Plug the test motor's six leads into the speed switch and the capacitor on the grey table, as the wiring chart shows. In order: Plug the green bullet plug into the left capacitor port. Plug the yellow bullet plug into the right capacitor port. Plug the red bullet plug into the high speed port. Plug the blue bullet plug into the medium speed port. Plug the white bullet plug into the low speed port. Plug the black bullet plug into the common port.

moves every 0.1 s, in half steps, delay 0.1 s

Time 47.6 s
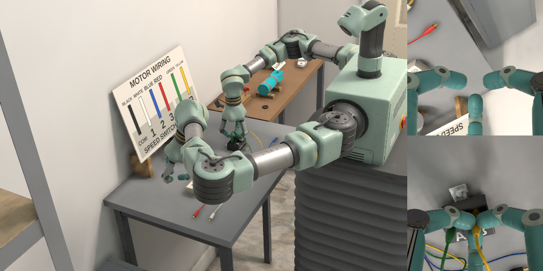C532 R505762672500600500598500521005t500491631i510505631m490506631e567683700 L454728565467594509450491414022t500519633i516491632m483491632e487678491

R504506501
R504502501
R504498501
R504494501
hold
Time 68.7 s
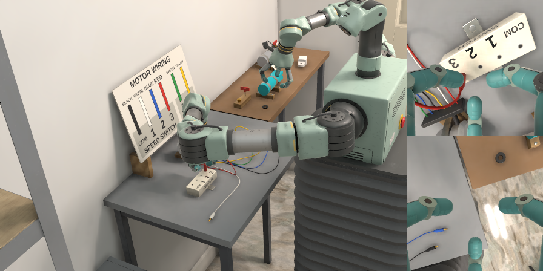C532 R548724709477594525596517523060t500463639i533519640m467519639e628663718 L472754616497600503449500414030t500523633i520488633m480488633e476688546

L513440482522538540500
L537450512515558537500t500497498i497502498m503502498
L554462533506570529500t500498500i499501500m502501500
L562470544496576524500t500497499i496502498m504502498
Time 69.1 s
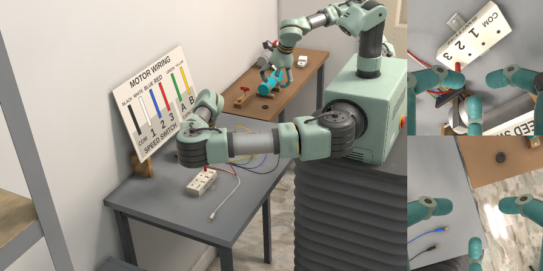C532 R548723709477594525596517523060t500463639i533519640m467519639e628663718 L474744614478596517431497428026t500521632i518490632m482490632e476683534

L565474549493578521500t500499501i499500501m501501501
L563474548493578521500t500498499i497502499m503502499
L563476548493578521500t500499501i500500501m499500501
L564478546493578521500
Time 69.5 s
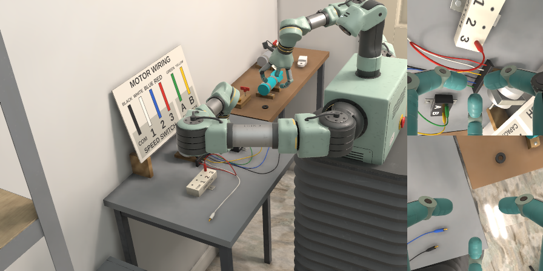C532 R548724709477594525596517523060t500463639i533519640m467519639e628663718 L484740623475594524407485465020t500519632i515491632m485491632e476678541

L566484547491578521500m499499501e510468556
L565490549489578521500e513468563
L565494549489578521500
L563496548487578520500
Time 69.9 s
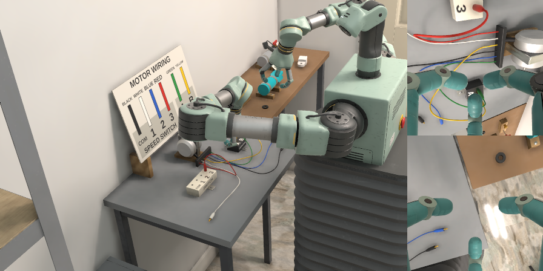C532 R548724709477594525596517523060t500463639i533519640m467519639e628663718 L495738631476592530404472510021t500519633i516491632m484490633e477672550

L563498548487578520500
L563498548487578520500
L563498548489578521500
L563498548489578521500
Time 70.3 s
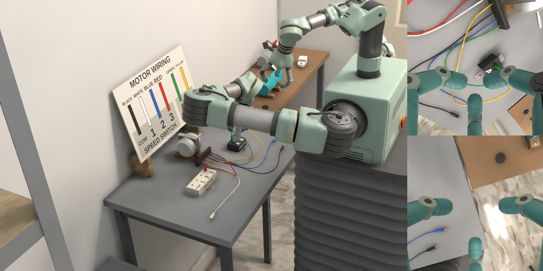C532 R548724709477594525596517523060t500463639i533519640m467519639e628663718 L506738640480592533423464553022t500519633i516491632m484490633e480668561

L563500548489578519500
L563508548491580517500
L561520548496580514500e521504550
L561536548503580509500e512526538
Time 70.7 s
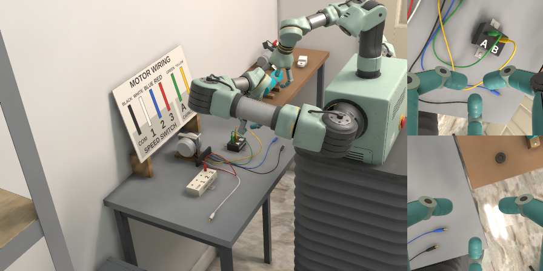C532 R548724709477594525596517523060t500463639i533519640m467519639e628663718 L516739648485592535459462583022t500519633i516491632m484490633e485665572

L559548548508580503500e507548531
L560560546510580500500e502564525
L558564545512582498500e505566523
L560566546514582498500
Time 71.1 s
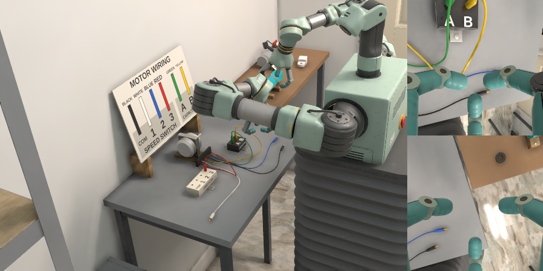C532 R548724709477594525596517523060t500463639i533519640m467519639e627663718 L527747657501591541501459591022t500519633i516491632m484490633e487670578

L558566545515580496500
L554558543513572496500
L545548537510562498500
L529530523508540499500
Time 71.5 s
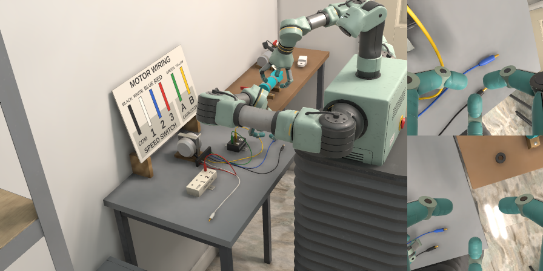C532 R548724709477594525596517523060t500463639i533519640m467519639e628664718 L537758665523588542539452579022t500519633i516491632m484490633e489681583

L515514508
hold
L503498496
L501498496500502500500
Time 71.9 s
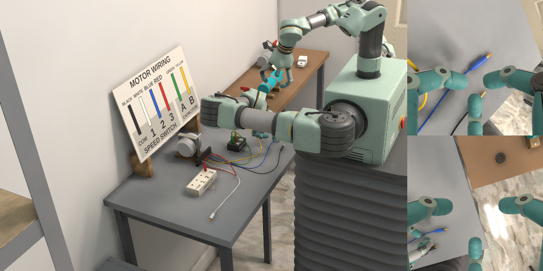C532 R548724709477594525596517523060t500463639i533519640m467519639e628664718 L539761667528587541548450572022t500519633i516491632m484490633e490685585

hold
hold
hold
hold
L507504507
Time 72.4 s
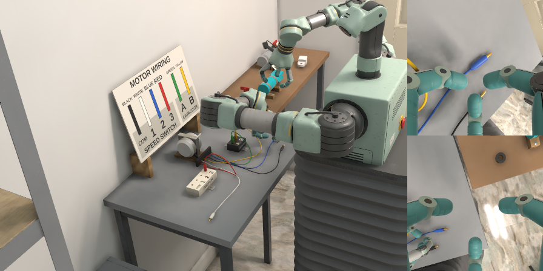C532 R548724709477594525596517523060t500463639i533519640m467519639e628664718 L539761667529587541549450571022t500519633i516491632m484490633e490686585

L513512518
L520522529
L523526534500502500500
L522530530
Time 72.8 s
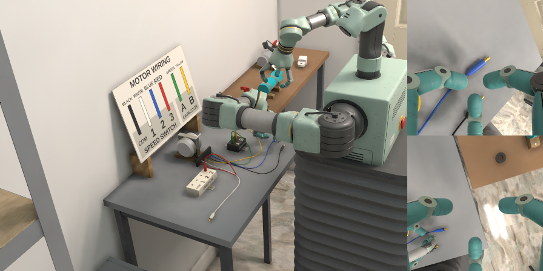C532 R548724709477594525596517523060t500463639i533519640m467519639e628664718 L541763670529587541549450571022t500519633i516491632m484490633e492687588

L517530523
L510528514
L505524505t500495500i497502500m504502500
L504514501i496502500m504503500
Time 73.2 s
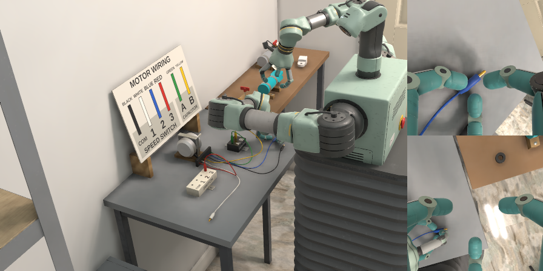C532 R548724709477594525596517523060t500463639i533519640m467519639e628664718 L544769675529587540550450571022t500519633i516491632m484490633e496692592

L502508498t500495499i496502500m504502500
L502508498t500495500i496501501m504502501
L502508498t500496500i496501501m504501501
L503510496t500498500i496501500m500499500
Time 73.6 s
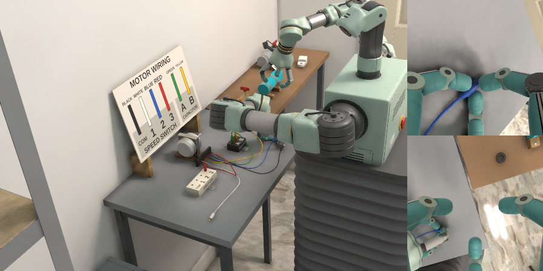C532 R548724709477594525596517523060t500463639i533519640m467519639e627664718 L544770675529587541550450571011t500513633i512494632m488494632e497693593

L501512496500500500500t500501500i499500500m501500500
Lt500498499i497501498m504501498
Lt500497498i496501497m506502497
hold
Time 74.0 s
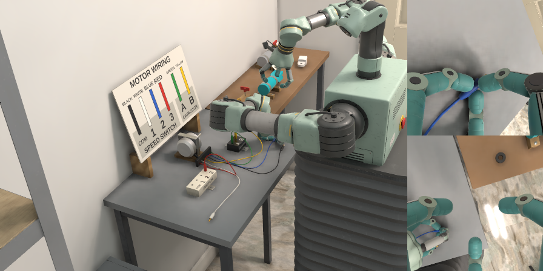C532 R548724709477594525596517523060t500463639i533519640m467519639e628664718 L544770675529587541550450571009t500513632i510495632m489495632e497693593

L503508496t500497499
L503504496
L503498496
L503490496
L502480498
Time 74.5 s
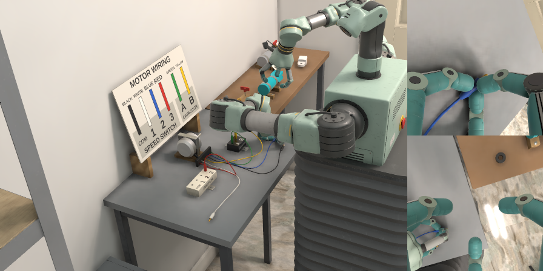C532 R548724709477594525596517523060t500463639i533519640m467519639e628664718 L544770675529587541550450571007t500511630i511496632m489496632e497693593

L500468498t500500501i494501497
L501454496
L501444494
L501440496
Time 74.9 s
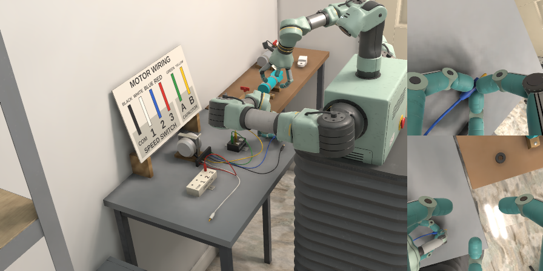C532 R548724709477594525596517523060t500463639i533519640m467519639e628664718 L544766675529587541550450571006t500510631i511495632m489495632e496691593

L503456496
L502474498m506501497
hold
Li494500496
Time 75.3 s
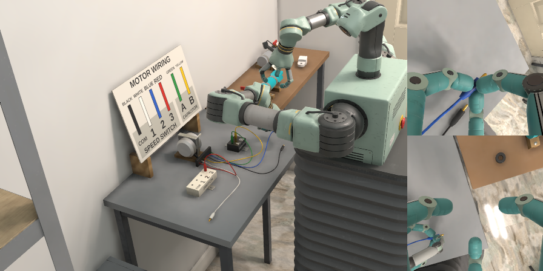C532 R548724709477594525596517523060t500463639i533519640m467519639e628664718 L544759675529587541550450571007t500510631i511495632m489495632e495686592

hold
hold
L479482479497492506500m506500496
L458468459495482509500t500501501
